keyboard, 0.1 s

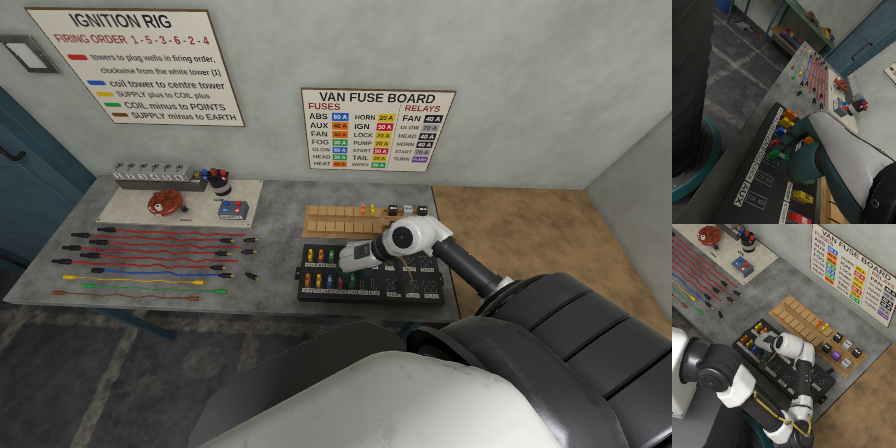R 41 644 276, -2 100 -1, -100 -2 5, 4, tips 15 37 124, 23 56 126, 7 56 125, -11 43 56, -22 42 51. Base. Head -25 55. Camera 720, 0 82 57, 100 0 0

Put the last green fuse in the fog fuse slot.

> w1 x4
